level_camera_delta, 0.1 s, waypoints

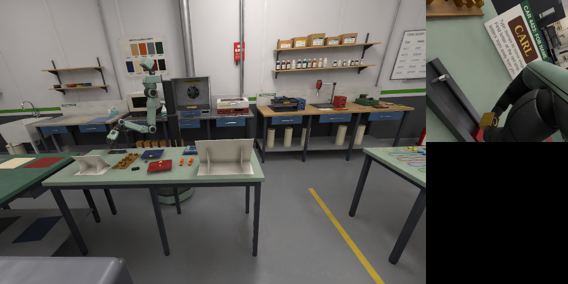R -1058 659 1632, -42 90 -7, 4 -6 -100, 9, tips 20 37 148, 21 74 150, 8 54 76, -13 51 67. Base. Camera 730, -2 38 93, 100 6 0

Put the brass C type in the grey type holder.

R494507502506510505491t501514496i502487496m500500500r500499501 B500500500
